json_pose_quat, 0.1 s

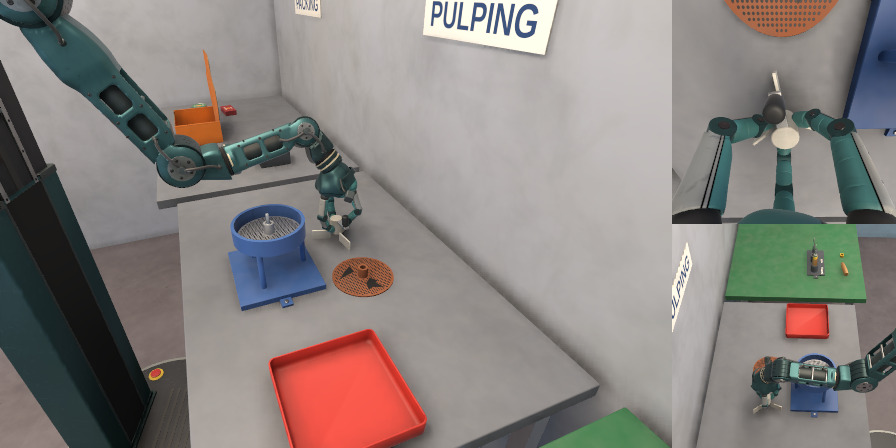R 548 110 45, 0 0 -100, -97 25 0, 21, tips 0 -19 151, 17 10 152, -17 10 151. Camera 501 -715 548, 5 85 -52, 100 -7 -2
{"arm": {"position": [0.548, 0.110, 0.045], "rotation": [0.002, -0.611, 0.792, 0.000], "gripper": 0.021, "thumb": [0.000, -0.019, 0.151], "index": [0.017, 0.010, 0.152], "middle": [-0.017, 0.010, 0.151]}}

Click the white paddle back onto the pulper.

{"arm": {"position": [0.548, 0.110, 0.056], "gripper": 0.027, "thumb": [0.000, 0.013, 0.128], "index": [-0.024, -0.014, 0.113], "middle": [0.022, -0.013, 0.115]}}
